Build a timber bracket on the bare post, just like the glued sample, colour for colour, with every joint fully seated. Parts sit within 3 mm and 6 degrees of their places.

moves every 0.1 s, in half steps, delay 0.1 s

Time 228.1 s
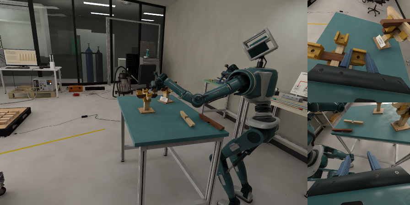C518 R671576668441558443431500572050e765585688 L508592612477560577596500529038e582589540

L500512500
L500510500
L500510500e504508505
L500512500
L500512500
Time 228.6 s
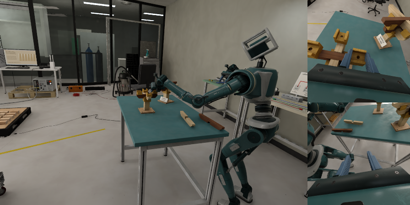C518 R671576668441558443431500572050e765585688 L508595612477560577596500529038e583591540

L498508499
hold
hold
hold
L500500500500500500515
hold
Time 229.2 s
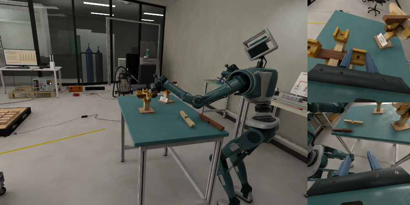C518 R671576668441558443431500572050e765585688 L508596612477560577596500529040e583591540

hold
hold
L502492491
L508478476
L517468458
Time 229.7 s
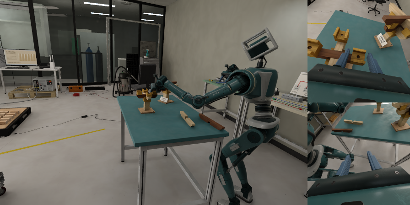C518 R671576668441558443431500572050e765585688 L508594610477560577596500529053e583591538

L528468443
L542482434500502500497e524518438
L560508430500504500500e539534432
L573530430498504499500e553544430
L576542432498506499500e563548437
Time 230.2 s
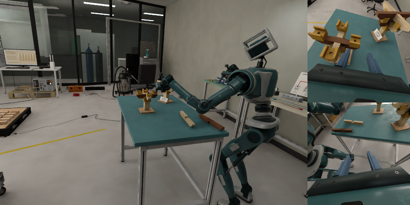C518 R671576668441558443431500572050e765585688 L521593593478560577596500528050e591597522

L577550435498506499500e568552446
L577552435498506499500e574552455
L578552436498506499500e579550462
L577550435498506499500e583544467
L578552433498506499500e586540469
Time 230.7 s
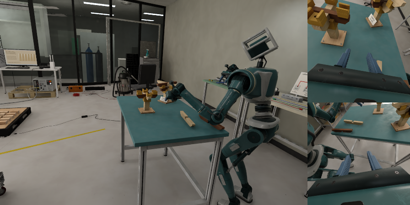C518 R671576668441558443431500572050e765585688 L541605575481561577597500523050e611610510

L579552435498506499500e588536474
L578552436498506499500e590532478
L577550435498506499500e593524480
L577550435498506499500e593518483
L575550437498506499500e591512486
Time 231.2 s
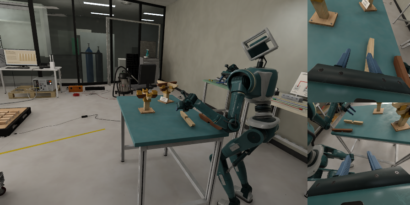C518 R671576668441558443431500572050e765585688 L562618558485562577598501519050e635618504

L567546445e582508491
L554536455498504499500e565504494
L537526471
L519514484
L508506493
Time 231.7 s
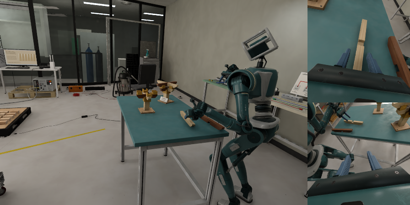C518 R671576668441558443431500572050e765585688 L574625548487563577599500516050e650619502

hold
hold
hold
L498510516500500500487
L497520530
L496522532
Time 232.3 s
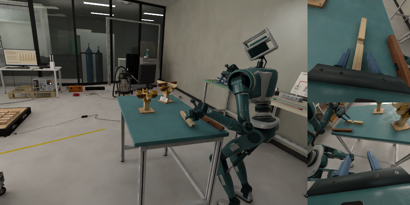C518 R671576668441558443431500572050e765585688 L574627550487563577599500516046e651620503

L498520526
L498518519
L499516514
L498510509
hold
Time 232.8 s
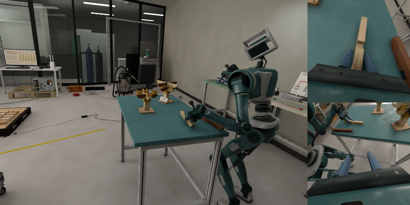C518 R671576668441558443431500572050e765585688 L573632555488563577599500516037e651621506

hold
L501500498500500500463
hold
hold
hold
hold
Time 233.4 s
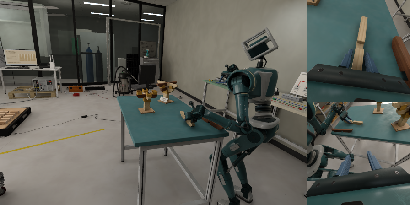C518 R671576668441558443431500572050e765585688 L573632555487563577599500516037e651621506

hold
hold
hold
hold
hold
L500478500
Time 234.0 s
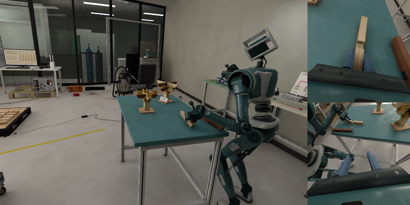C518 R671576668441558443431500572050e765585688 L573632555487563577599500516024e651621506

L497454500
L487426508
L474412515e436486489
L458408523500498500500e415482493
L444412531500496500500e404474498
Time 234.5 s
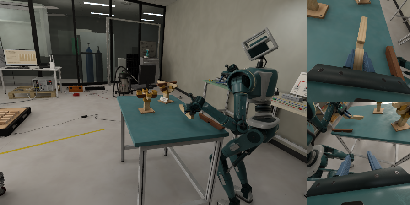C518 R671576668441558443431500572050e765585688 L570616557487563576599500516024e643619503

L436416535
L432418537502496501500
L432420537502494501500
L431420538
L428424539502496501500
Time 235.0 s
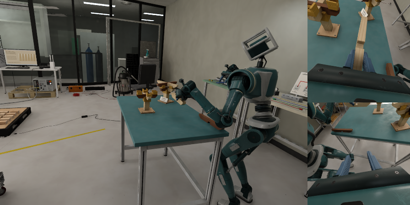C518 R671576668441558443431500572050e765584687 L550592568485563576598500520024e612605503

L424432541502496501500
L418446546502496501500
L411460551502496501500
L409476551502494501500
L407490550502494501500e446432529
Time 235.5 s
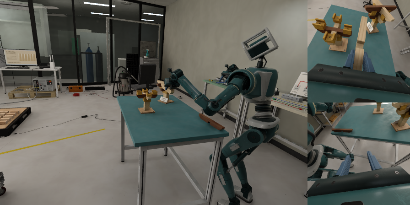C518 R671576668441558443431500572050e765584687 L528580581482563575597500523024e592584506

L409502547502494501500e451452545
L413508545e455472563
L415516546502496501500e459488581
L414522551500496503500e461494598
L421524548500496503500
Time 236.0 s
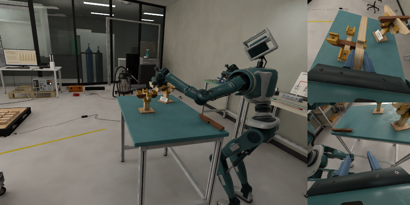C518 R671576668441558444431500572050e765585688 L505582592479563575596499527024e580576524

L436522542
L458516529499498502500
L480508520
L492504511
L498502506
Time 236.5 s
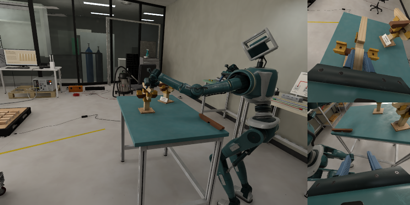C518 R671576668441558443431500572050e765585688 L495585598477563574596500529024e576572538

hold
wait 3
L500502500
L500506500
L499510502
L499510502
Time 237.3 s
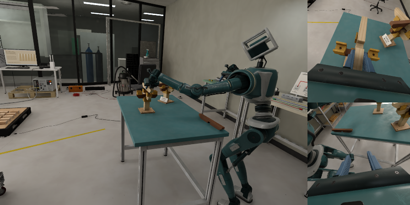C518 R671576668441558443431500572050e765585688 L495586598477563574596500529024e576573538

L500510500
L500510500
L500508500
L500508500
L500508500
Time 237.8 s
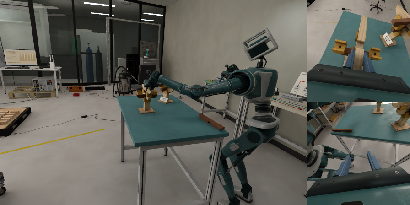C518 R671576668441558443431500572050e765585688 L495589599478563574596500529024e577574538

L498510499
L498510499
L500510500
hold
L500504500
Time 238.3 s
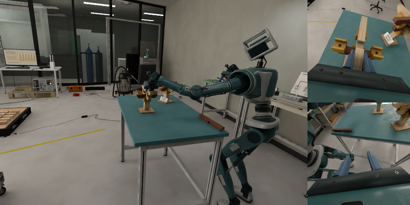C518 R671576668441558443431500572050e765585688 L495591598477563574596500529024e577575537

L500504500
hold
hold
L500500500500500500500
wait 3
L500500500500500500515
hold
hold
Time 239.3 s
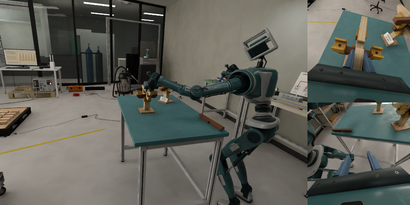C518 R671576668441558443431500572050e765585688 L495591598477563574596500529033e577575537

hold
L500494497
L502480494
L504462488
L507446480
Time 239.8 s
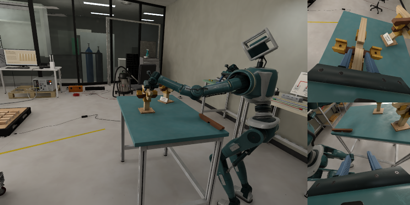C518 R671576668441558443431500572050e765585688 L495587597477563574596500529039e577573536

L509444474
L509452474
L507466478501500498540
L502482487500500500540
L502492494500500500539
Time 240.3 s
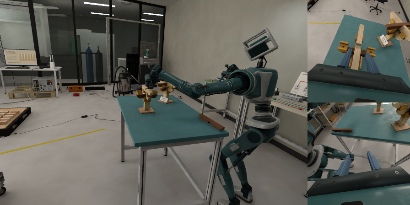C518 R671576668441558443431500572050e765585688 L497577591477563575596500529050e577570532

L501498498
hold
hold
hold
hold
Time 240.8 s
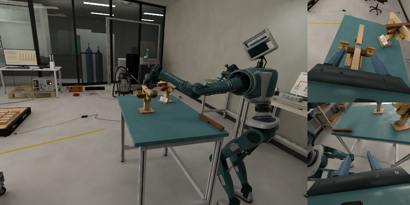C518 R671576668441558443431500572050e765585688 L497576591477563575596500529080e577570532

hold
B500500501
B500500506
B500500514
B500500524
B500500532
B500500540
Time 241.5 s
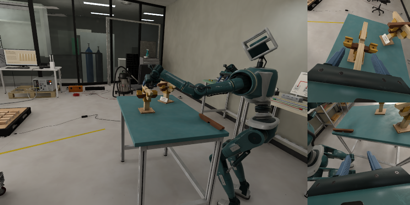C518 R665576666445558440426500567050e757585691 L496576578472563573594500535080e580570524

B500500548
B500500555
B500500561
B500500567
B500500572
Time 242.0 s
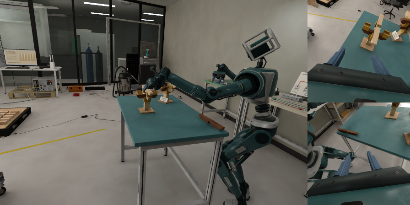C518 R646576656459558430414500551050e732585700 L500576535458563566584500554080e593570499

B499500576
B499501580
B500501582
B500500584
B500500584
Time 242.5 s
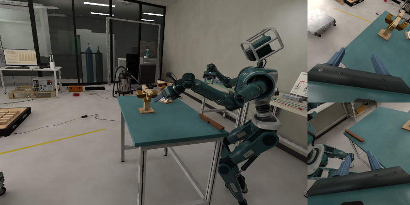C518 R625576635481558421403500523050e694585703 L520576477441563551565500576080e619570470

B500500584
B500500583
B499500581
B499500578
B500500573
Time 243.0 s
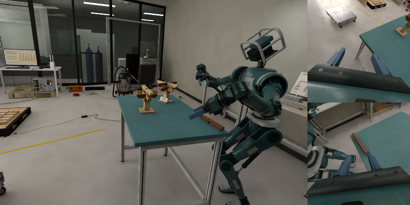C518 R611576612504558418400500496050e663585696 L554576430429563532542500591080e648570453

B500500569
B500500563
B500500557
B500500550
B500500543
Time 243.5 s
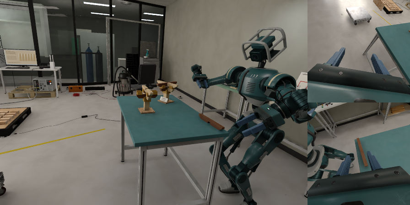C518 R605576587524558422404500471050e630585680 L595576397423563513517500599080e684570442

B500500535
B500500527
B500500518
B500500509
hold
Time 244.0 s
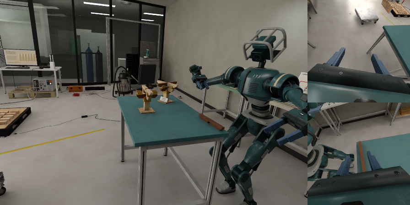C518 R604576578531558424407500462050e621585673 L611576388422563507508500600080e696570441

hold
hold
hold
R500528503
R500558503502500501500
R501584506504502501500
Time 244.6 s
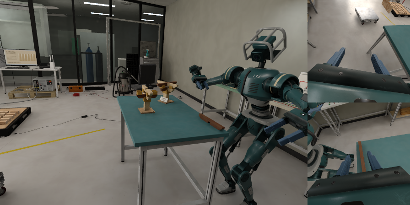C518 R604578578531558424407500462050e622585674 L611576388422563507508500600080e696570441

R501600506
R501610506503502502500
R500612507505502504500
R500610507
R500604507504502501500
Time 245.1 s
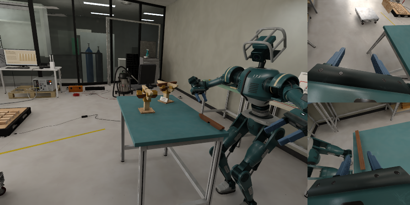C518 R604607580528561426407500464050e633593679 L611576388422563507508500600080e696570441

R501588506504502501500
R501566506
R500538503502500501500
R499516502
R500504500
